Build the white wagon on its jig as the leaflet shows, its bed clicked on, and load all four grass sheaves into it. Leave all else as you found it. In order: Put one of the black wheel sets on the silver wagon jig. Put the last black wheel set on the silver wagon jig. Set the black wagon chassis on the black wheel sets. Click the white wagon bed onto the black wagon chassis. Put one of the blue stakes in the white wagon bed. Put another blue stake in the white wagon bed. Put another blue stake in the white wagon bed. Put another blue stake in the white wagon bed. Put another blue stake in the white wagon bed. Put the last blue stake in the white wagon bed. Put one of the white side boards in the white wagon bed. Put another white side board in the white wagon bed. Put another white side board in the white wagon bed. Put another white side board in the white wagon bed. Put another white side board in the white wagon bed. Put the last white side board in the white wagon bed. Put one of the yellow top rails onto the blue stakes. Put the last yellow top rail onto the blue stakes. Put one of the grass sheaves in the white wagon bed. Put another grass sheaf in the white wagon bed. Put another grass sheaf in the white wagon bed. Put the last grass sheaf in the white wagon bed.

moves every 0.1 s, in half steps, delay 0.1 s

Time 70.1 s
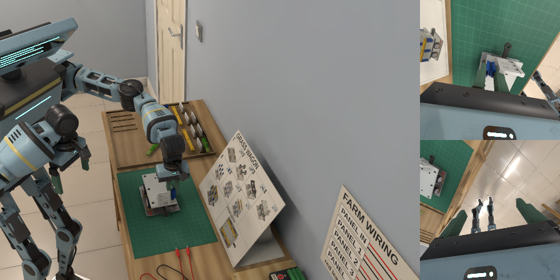C537 R405731495500600500456500410110e347709458 L478787545500600499405500469017e435722609

hold
hold
hold
hold
hold
hold
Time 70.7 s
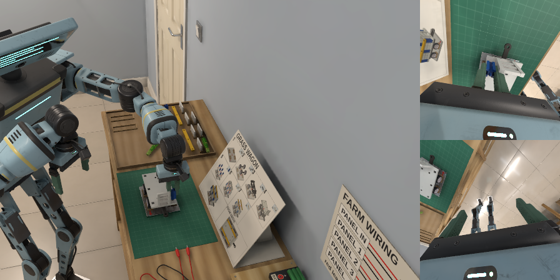C537 R405731495500600500456500410110e347710458 L478788545500600499405500469017e434722609

hold
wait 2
L497520511
L497514511
L498500504
L501482499
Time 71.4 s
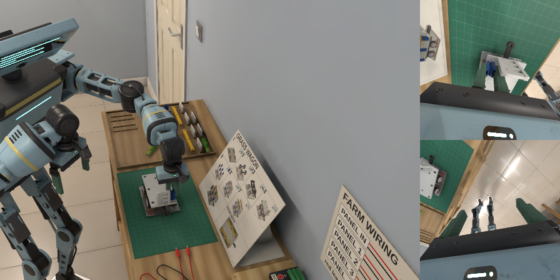C537 R405731495500600500456500410110e347710458 L477790547500600500405500470017e435723610

L499486499
L499492499
L500496500
hold
hold
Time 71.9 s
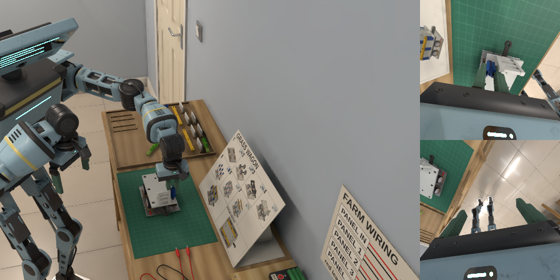C537 R405731495500600500456500410110e347709458 L477787546501600500405501470017e435722610

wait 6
L500502500
hold
L501504501500498500500
L501506501
L501510501
L500512500
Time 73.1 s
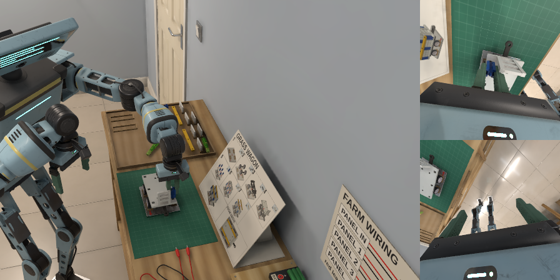C537 R405731495500600500456500410110e347709458 L477788546501600500405501469017e435722610

L500514500
L500514500
L500510500
L500504500
hold
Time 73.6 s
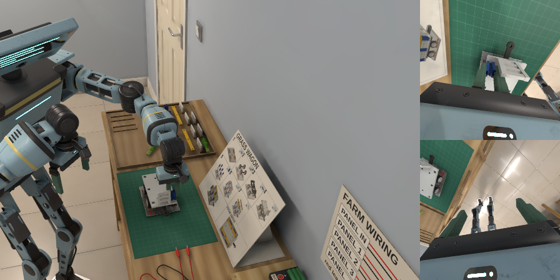C537 R405731495500600500456500410110e347709458 L477791546501600500405501469017e435724609

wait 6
L500502500500498500511
hold
L500500500500500500500
hold
L500498500
L500494500
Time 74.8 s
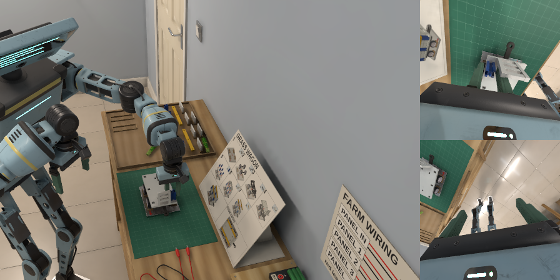C537 R405731495500600500456500410110e347709458 L477791546501600500405501468028e435724609

L500482500
L500466500
L500454500
L499446501
L500438511
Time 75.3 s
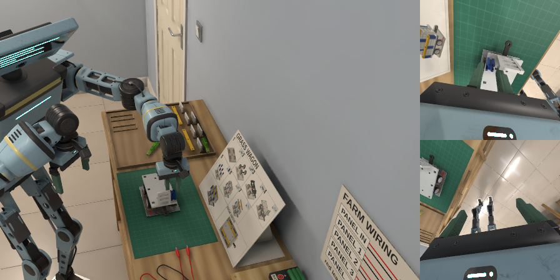C537 R405731495500600500456500410110e347709458 L477784547501600500405501468028e435720610

L499434528e512456539
L497438552e518454563
L496452578e520464588
L496466595500500500504e518474604
L494482602e511486608
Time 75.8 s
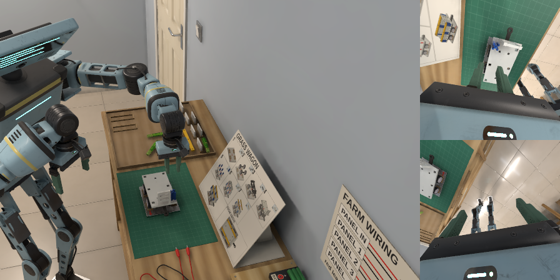C537 R405731495500600500456500410110e347709458 L477767557501600500405501468028e439710625

L494494605e506494605
L494502605e499498603
L496510606e492504602
L496510606e486506596
L494512605e479508594
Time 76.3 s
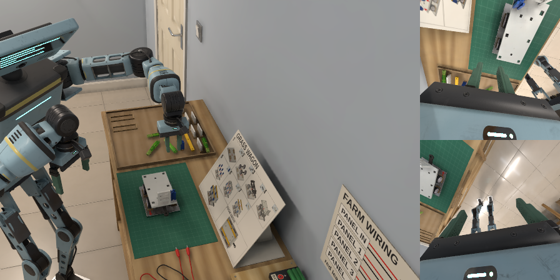C537 R405731495500600500456500410110e347710458 L476766583501600500405501468032e440708654

L494518605e473512591
L496518603501502501500e471512583
L494522602e467512578
L494526602
L494524602
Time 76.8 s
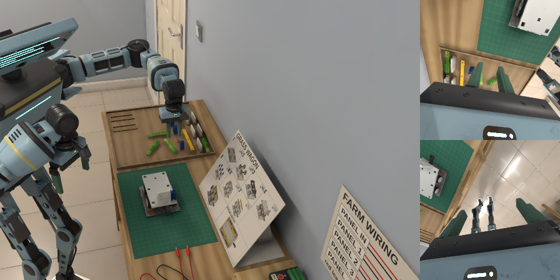C537 R405731495500600500456500410110e347709458 L474771615501600500405501469032e432711679

L494526602
L496528600
L496530600
L494532599500500500500
L496536598
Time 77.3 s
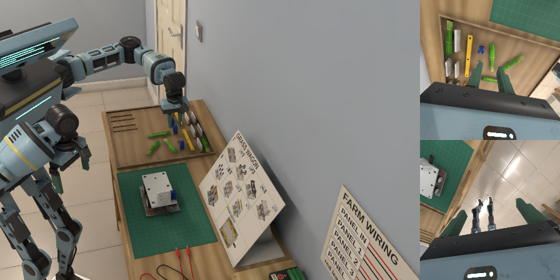C537 R405731495500600500456500410110e347709458 L473778643500600500405500469032e420716698

L497540596
L496544589
L495548573
L497542552500500500500
L499526525
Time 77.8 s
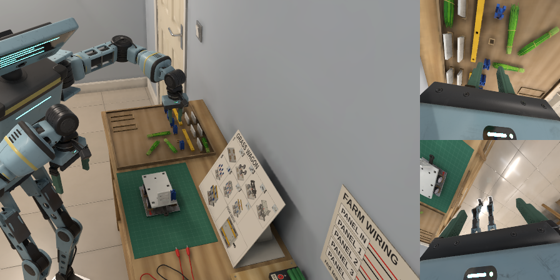C537 R405731495500600500456500410110e347709458 L472790668500600500405500469032e408721709

L500512508
hold
hold
L500500500
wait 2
L500504500
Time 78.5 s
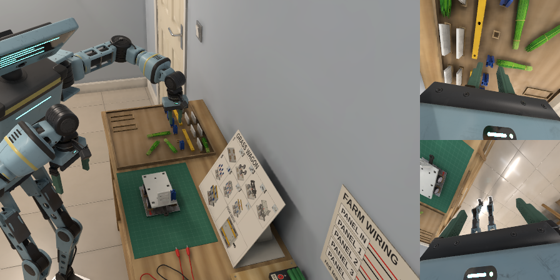C537 R405731495500600500456500410110e347709458 L472793672500600500405500469032e407721710

L500512500
L500526500500502500500
L500538500500504500500
L500540500
L500532500
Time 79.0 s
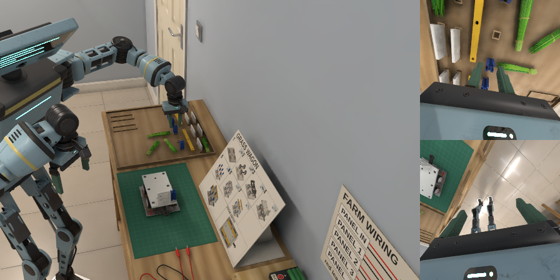C537 R405731495500600500456500410110e347709458 L472800672500600500404500471032e408722709

L500520500
L500510500
hold
hold
L500500500500500500468
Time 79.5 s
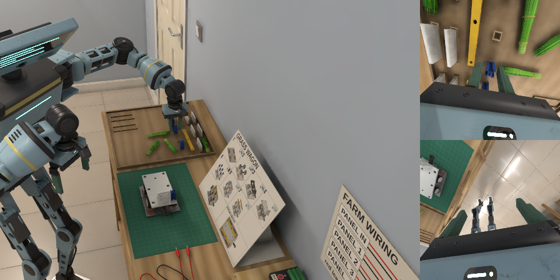C537 R405731495500600500456500410110e347709458 L472804672500600500404500471032e409723708

hold
hold
hold
hold
L500496500
L500490500
